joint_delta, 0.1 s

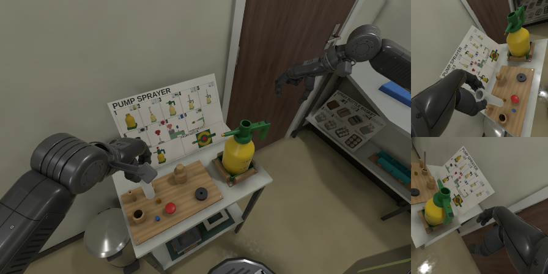R joints 87 70 -70 101 92 -69 0, 484 -328 299, 0 0 -100, 86 51 0, 55, tips 15 12 125, 24 82 126, 6 82 125, -10 40 66, -21 39 60. L joints 83 59 -72 113 81 -66 16, 460 190 260, 0 0 -100, -78 63 0, 20, tips 15 -29 124, 24 -64 125, 6 -64 125, -10 -41 58, -22 -41 52. Torso joints 340. Base. Camera 165 182 703, 55 -33 -76, -48 -88 3

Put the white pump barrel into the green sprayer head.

R498501499500500502500499t500500500i500500500m500500500r500499500l499500500 L558423490485497458568485t501490498i499506498m500505498r500499499l500499499 T501 B500500500
